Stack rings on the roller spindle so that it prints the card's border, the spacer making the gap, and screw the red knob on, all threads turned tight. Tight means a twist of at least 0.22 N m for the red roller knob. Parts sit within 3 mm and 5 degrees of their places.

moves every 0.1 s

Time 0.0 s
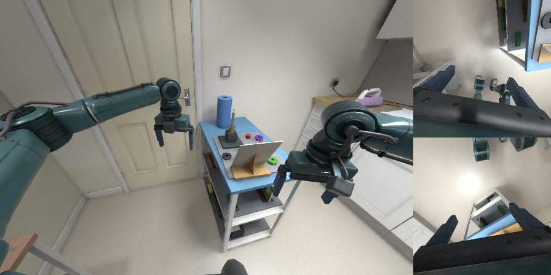C533 R560582303500600501401500516110e623539262 L471581356500600501598500483110e411537311

hold
R500497500 L500497500
R500490500e500491500 L500490500e500491500
R500482500e500482500 L500482500e500482500
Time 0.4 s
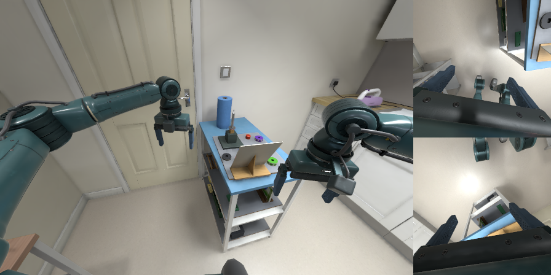C533 R560581303500600501401500516110e623540262 L471580356500600500599500483110e411538311

R500476500e500477500 L500476500e500477500
R500476500e500477500 L500476500e500477500
R500477500e500477500 L500477500e500477500
R500482500e500479500 L500482500e500479500
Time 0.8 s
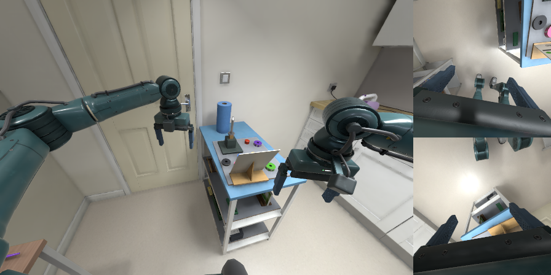C533 R560581303500600501401500516110e623540262 L471580356500600501598500483110e412538311

R500491500e500488500 L500491500e501488501
hold
hold
hold
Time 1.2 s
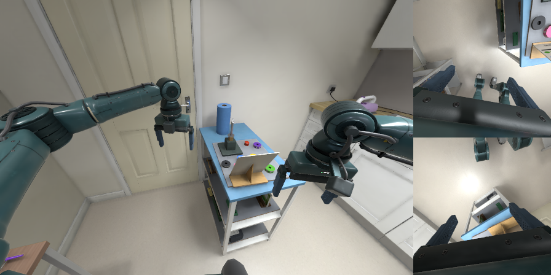C533 R560582303500600500401500516110e623539262 L471581356500600500599500483110e412537311

hold
hold
B501498502
B503495507
B505490514
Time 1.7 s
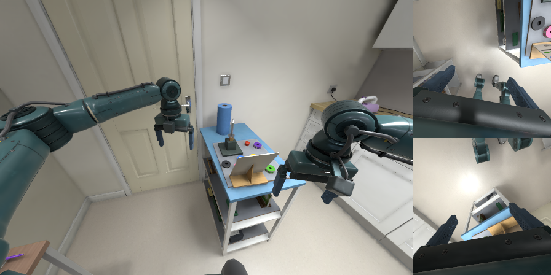C533 R560582303500600501401500516110e623539262 L471581356500600501599500483110e412537311

B507486520
B510481526
B512477531
B514474536
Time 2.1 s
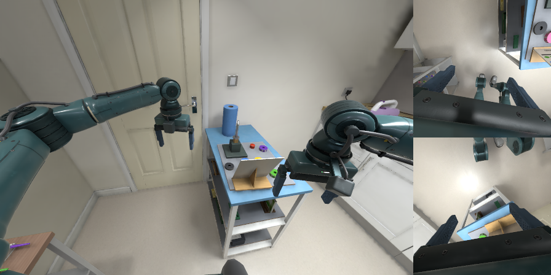C533 R560582303500600501401500516110e624539264 L471581356500600501599500483110e412537311

B516472540
B517469544
B518467547
B520465550
